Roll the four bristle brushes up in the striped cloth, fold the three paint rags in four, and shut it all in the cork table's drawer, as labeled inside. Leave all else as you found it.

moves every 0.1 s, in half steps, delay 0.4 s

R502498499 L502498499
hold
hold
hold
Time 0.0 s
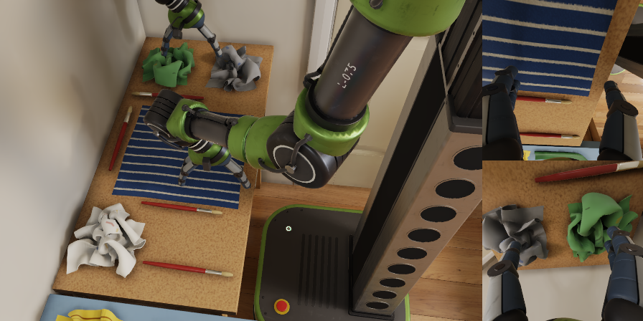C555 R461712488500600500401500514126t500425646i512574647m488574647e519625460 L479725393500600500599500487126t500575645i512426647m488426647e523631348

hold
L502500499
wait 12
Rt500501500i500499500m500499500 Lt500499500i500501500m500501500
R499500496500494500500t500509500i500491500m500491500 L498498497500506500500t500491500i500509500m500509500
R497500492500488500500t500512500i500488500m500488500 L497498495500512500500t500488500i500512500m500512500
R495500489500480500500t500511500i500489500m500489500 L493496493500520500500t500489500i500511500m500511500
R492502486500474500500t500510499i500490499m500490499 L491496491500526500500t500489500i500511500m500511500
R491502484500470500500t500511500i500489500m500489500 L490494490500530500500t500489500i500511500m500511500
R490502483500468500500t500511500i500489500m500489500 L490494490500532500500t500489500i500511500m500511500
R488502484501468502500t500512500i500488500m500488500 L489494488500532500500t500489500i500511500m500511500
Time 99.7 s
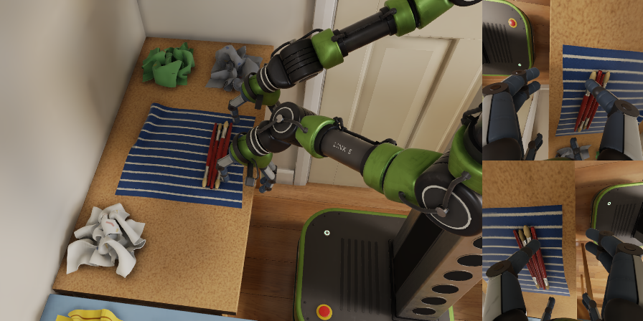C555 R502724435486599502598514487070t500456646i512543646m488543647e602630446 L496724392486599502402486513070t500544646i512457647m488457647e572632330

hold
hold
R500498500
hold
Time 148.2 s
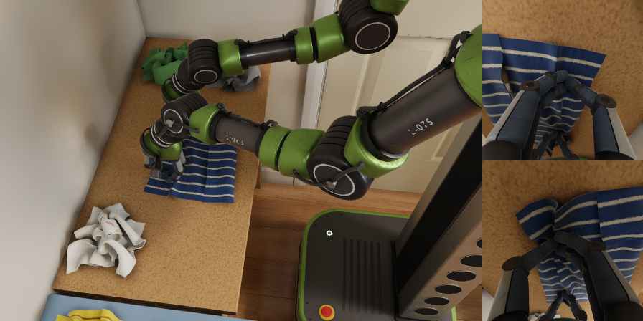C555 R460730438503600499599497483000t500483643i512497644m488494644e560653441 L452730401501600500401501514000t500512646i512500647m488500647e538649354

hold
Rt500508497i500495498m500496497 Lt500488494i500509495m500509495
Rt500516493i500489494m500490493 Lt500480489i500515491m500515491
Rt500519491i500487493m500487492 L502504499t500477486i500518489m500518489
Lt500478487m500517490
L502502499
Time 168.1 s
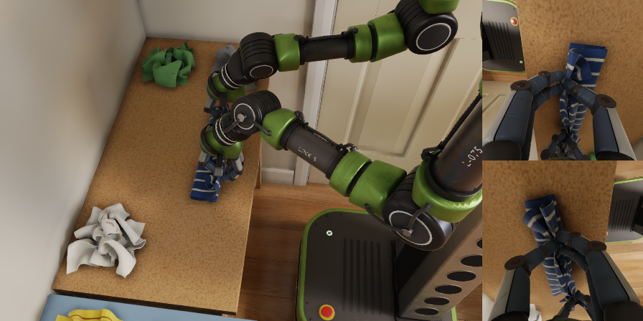C555 R486722435497600500599503483000t500486643i512500645m488500645e590657443 L484722396497600500401497514000t500507642i512494644m488494644e567657336

R513498498 L512498499
hold
R507500500 L504500499
hold
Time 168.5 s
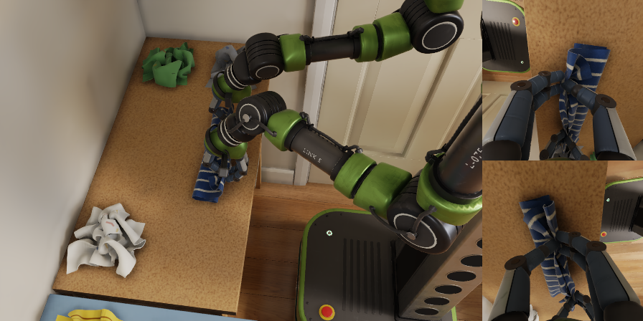C555 R489722434497600500599503483000t500486643i512500645m488500645e593657443 L487722396497600500401497514000t500507642i512494644m488494644e568657335

hold
hold
hold
R504500499501502502500 L506500498500500503500
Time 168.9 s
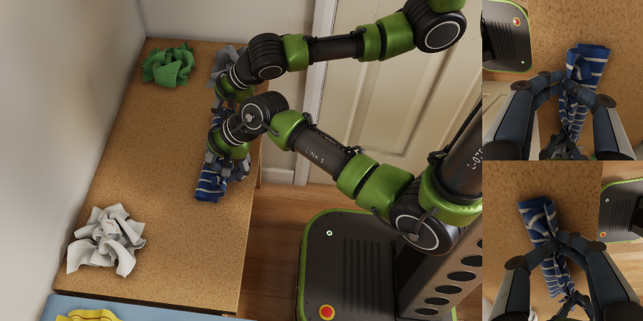C555 R490722434497600500599503483000t500486643i512500645m488500645e594656444 L488722396497600500401497514000t500507642i512494644m488494644e569657334

R508502497501502504500 L509502499501500504500
R512506496501500509500 L513506498501500509500
R516508498501500512500 L518508497503500510500
R518512497503500515500 L519512496502500513500
R520514498503500515500 L519514496502500516500
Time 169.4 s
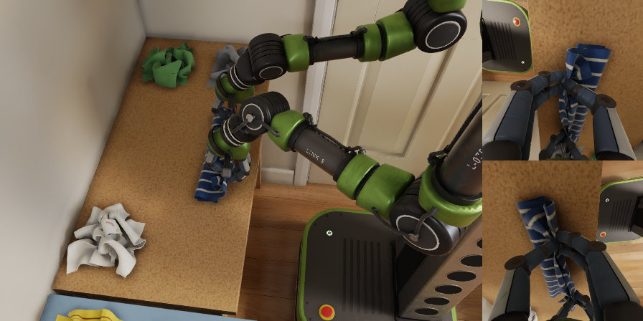C555 R491723434496600501598504483000t500486643i512500645m488500645e595656444 L488722396496600500401496514000t500507642i512494644m488494644e570657334

R518514497504500517500 L519516496502500516500
R518516497502500516500 L518516497503500518500
R513514498502500513500 L515514497503500515500
R513510498501500512500 L512512496503500510500
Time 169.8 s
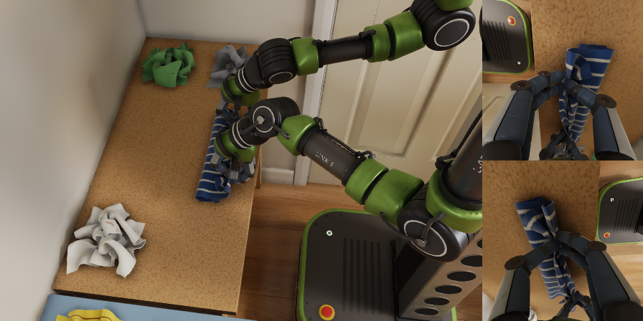C555 R493724434490600502598510483000t500486644i512500645m488500645e599656445 L490724395490600501401490514000t500507642i512494644m488494644e572657331

R508506497 L507506500502500506500
hold
hold
L502500499
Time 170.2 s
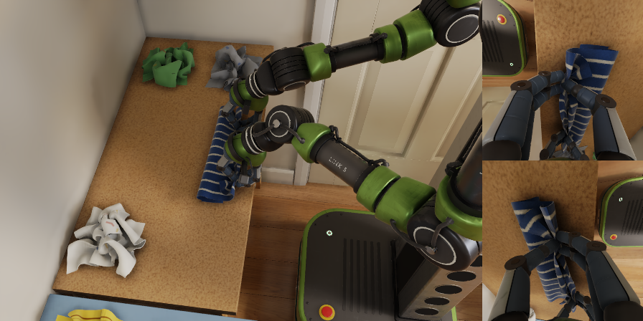C555 R495727434482598503597518483000t500486644i512500645m488500645e604655446 L492726395482598502403481513000t500507642i512494644m488494644e575657328

hold
hold
R504498499t500518491i500487492m500489493 L503498498t500486493i500511495m500511495
R506498501t500505497i500504498m500505499 L506500498t500501499i500497499m500497499
R510500500t500488501i500521501m500523502 L509500499t500518503i500481502m500482502
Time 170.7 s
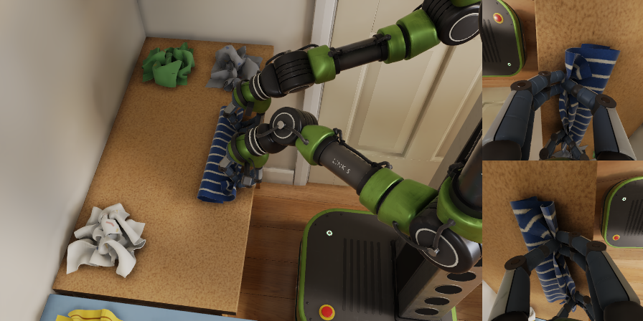C555 R495727433480598503596520483000t500486644i512499645m488500645e605655447 L493727395480598503403480513000t500507642i512494644m488494644e576657327

R512500499t500482502i500527501m500525502 L512500499t500525503i500476502m500476502
R513500498t500480503i500528502m500527502 L513500498t500524503i500478502m500478502
R512500496t500489502i500517501m500516501 L513500498t500512502i500488501m500488501
R513500498i500508500m500508500 L513500498t500504501i500496501
R513500498i500502500 L513500498
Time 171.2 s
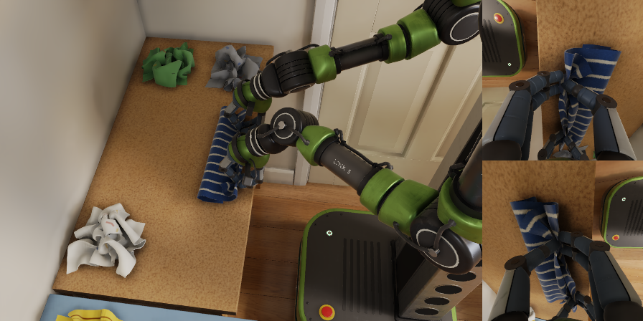C555 R496727433480598503596520483002t500487642i512505645m488505644e606655447 L493727395480598503403480513002t500510642i512490644m488490644e576657327

R513500498 L513500498
R513500498t500501500 L513500498
R512500496 L513500498
R510500497
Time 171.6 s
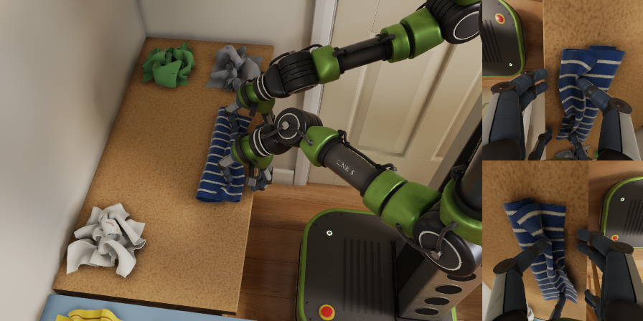C555 R498728433480598503596520483045t500468646i512530647m488530647e607654448 L495727395480598503403480513045t500532646i512469646m488470647e576656325

hold
hold
hold
hold
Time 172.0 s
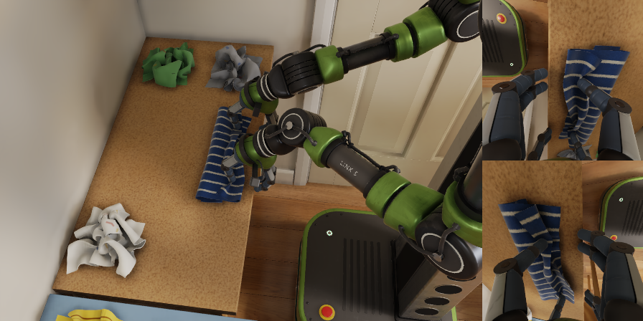C555 R500728433480598503596520483046t500468646i512531646m488531646e609654448 L497728394480598503403480513045t500532646i512470647m488470647e577656324

hold
R500490500499500496500 L502490499499500496500
R498478501499500491500 L500480500499500491500
R493464500498500484500 L493464500498500484500
R488456501495500476500 L487456502497500478500
R483460500495500469500 L481460504495500469500
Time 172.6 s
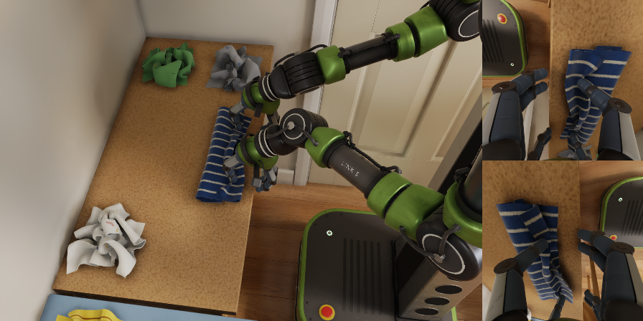C555 R501728433480598503596520483045t500468646i512531646m488531646e609654448 L498727394480598503403480513045t500532646i512470647m488470647e577656324

R481470501493500463500 L476470505493500463500
R477478502493500459500 L472478505494500457500
R474482501493500456500 L466482507494500457500
R471484501493498456500 L463484507493500456500
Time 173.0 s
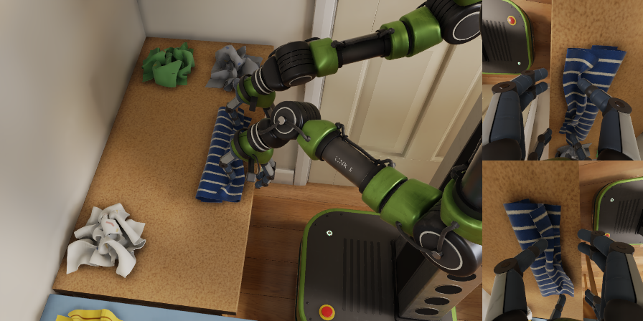C555 R499723433489599502598511482045t500468646i512531646m488531646e607654447 L497722394489599502402489513045t500532646i512470647m488470647e576656326

R471484501492498457500 L463484507494500457500
R477486502493500463500 L467486506495500462500
R481488501494500470500 L473488504496500471500
R490490500 L484490502497500482500
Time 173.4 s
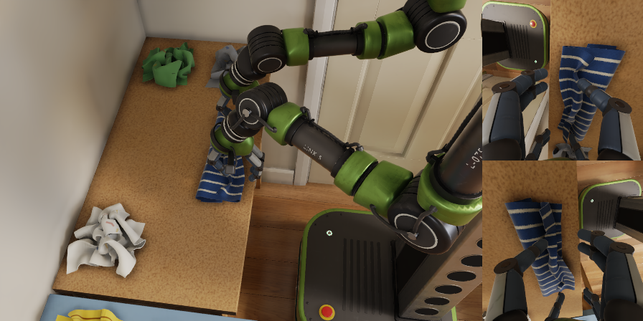C555 R495719433515599498597485483045t500468646i512531646m488531646e590657443 L492719395515599498402515513045t500532646i512470647m488469647e565657337

R496494501499500491500
hold
hold
R502498499
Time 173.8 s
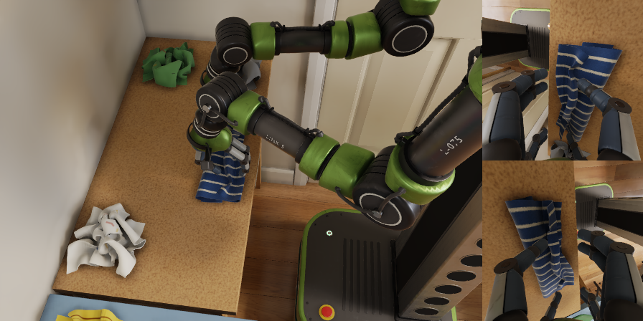C555 R492717433532595494593468484045t500468646i512531646m488531646e579657442 L487717396532595495406532512045t500532646i512470647m488469647e556655344

hold
R502500503501500504500t500503499i500498500m500499500 L500502497501500504500t500497499i500503499m500502499
R504500509503500510500t500510497i500493499m500493499 L501504494503500510500t500491498i500508498m500507499
R508502519505502521500t500504499i500498500m500498500 L502508489504500519500t500496499i500503499m500503499
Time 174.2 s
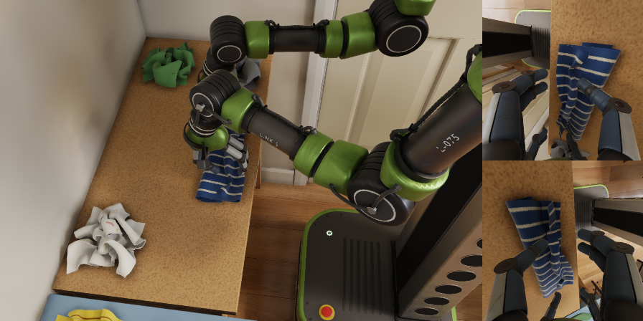C555 R492717434534594494593466484045t500468646i512531646m488531646e576656441 L487717396534594495407534512045t500532646i512470647m488469647e554655345

R511502529506504533500t500510498i500492499m500492499 L501512484505500531500t500491498i500508499m500508499
R513504535508504539500t500496502i500501501m500501501 L501514480505500538500t500503501i500497501m500498501
R513504540508504543500 L499516478506500543500i500497501
R511510534508504539500 L501518480506502543500m500496501
